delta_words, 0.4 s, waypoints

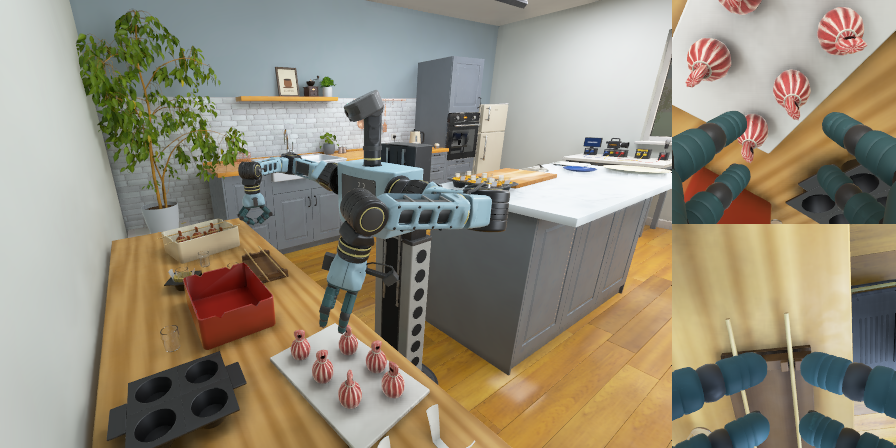R -333 413 1236, 0 100 1, 91 0 41, 15, tips 19 -16 109, 19 16 109, -19 16 109, -19 -16 109. L -8 372 547, -23 97 6, -23 1 -97, 43, tips 19 30 131, 19 -29 131, -19 -29 131, -19 29 131. Base. Camera 540, -1 32 95, 100 2 0

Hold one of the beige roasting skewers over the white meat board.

R right 6 down 63 near 5 ccw 5 close 1t500500500i500500500m500500500r500500500 L right 45 down 67 near 71 ccw 13 tipleft 1 close 1t500500500i500500500m500500500r500500500 B500500500
